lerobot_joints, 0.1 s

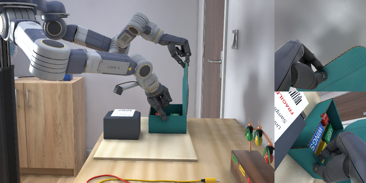R joints 48 71 -96 84 92 -41 -71, 564 -124 70, 47 -1 -88, 1 100 0, 0, tips 16 38 124, 16 57 125, 7 45 62, -10 43 56, -22 42 51. L joints 9 74 -68 81 18 -79 60, 644 -12 253, 37 0 -93, -93 3 -37, 0, tips 15 -40 124, 17 -52 125, 6 -44 67, -9 -40 59, -21 -39 54. Torso joints 573. Base. Camera 524 -1268 347, -5 99 -16, 100 5 0
{"right_j1.pos": 48.3, "right_j2.pos": 70.6, "right_j3.pos": -96.1, "right_j4.pos": 84.4, "right_j5.pos": 91.6, "right_j6.pos": -40.7, "right_j7.pos": -71.0, "right_grip.pos": 0, "right_thumb_x.pos": 15.6, "right_thumb_y.pos": 38.5, "right_thumb_z.pos": 123.8, "right_index_x.pos": 16.0, "right_index_y.pos": 56.6, "right_index_z.pos": 125.0, "right_middle_x.pos": 6.5, "right_middle_y.pos": 45.3, "right_middle_z.pos": 62.4, "right_ring_x.pos": -9.9, "right_ring_y.pos": 42.9, "right_ring_z.pos": 55.9, "right_little_x.pos": -21.7, "right_little_y.pos": 41.8, "right_little_z.pos": 50.7, "left_j1.pos": 9.0, "left_j2.pos": 73.9, "left_j3.pos": -67.8, "left_j4.pos": 81.2, "left_j5.pos": 17.9, "left_j6.pos": -79.0, "left_j7.pos": 60.0, "left_grip.pos": 0, "left_thumb_x.pos": 15.5, "left_thumb_y.pos": -40.4, "left_thumb_z.pos": 124.2, "left_index_x.pos": 16.6, "left_index_y.pos": -52.2, "left_index_z.pos": 125.3, "left_middle_x.pos": 6.3, "left_middle_y.pos": -43.7, "left_middle_z.pos": 66.5, "left_ring_x.pos": -9.4, "left_ring_y.pos": -39.9, "left_ring_z.pos": 59.0, "left_little_x.pos": -20.8, "left_little_y.pos": -39.3, "left_little_z.pos": 53.7, "t1.pos": 573.1, "forward.pos": 0.0, "left.pos": 0.0, "turn_left.pos": 0.0}

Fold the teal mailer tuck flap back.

{"right_j1.pos": 48.3, "right_j2.pos": 70.5, "right_j3.pos": -96.2, "right_j4.pos": 84.3, "right_j5.pos": 91.5, "right_j6.pos": -40.7, "right_j7.pos": -71.1, "right_grip.pos": 0, "right_thumb_x.pos": 20.2, "right_thumb_y.pos": 67.2, "right_thumb_z.pos": 109.9, "right_index_x.pos": 21.9, "right_index_y.pos": 28.3, "right_index_z.pos": 110.2, "right_middle_x.pos": 6.5, "right_middle_y.pos": 45.4, "right_middle_z.pos": 62.3, "right_ring_x.pos": -10.0, "right_ring_y.pos": 43.1, "right_ring_z.pos": 55.8, "right_little_x.pos": -21.4, "right_little_y.pos": 41.8, "right_little_z.pos": 50.7, "left_j1.pos": 9.1, "left_j2.pos": 74.0, "left_j3.pos": -67.7, "left_j4.pos": 81.2, "left_j5.pos": 17.9, "left_j6.pos": -79.0, "left_j7.pos": 59.9, "left_grip.pos": 0, "left_thumb_x.pos": 19.4, "left_thumb_y.pos": -70.9, "left_thumb_z.pos": 108.8, "left_index_x.pos": 22.4, "left_index_y.pos": -23.5, "left_index_z.pos": 109.5, "left_middle_x.pos": 6.3, "left_middle_y.pos": -43.8, "left_middle_z.pos": 63.0, "left_ring_x.pos": -9.5, "left_ring_y.pos": -40.4, "left_ring_z.pos": 57.8, "left_little_x.pos": -21.0, "left_little_y.pos": -40.6, "left_little_z.pos": 51.3, "t1.pos": 573.1, "forward.pos": 0.0, "left.pos": -0.1, "turn_left.pos": 0.0}
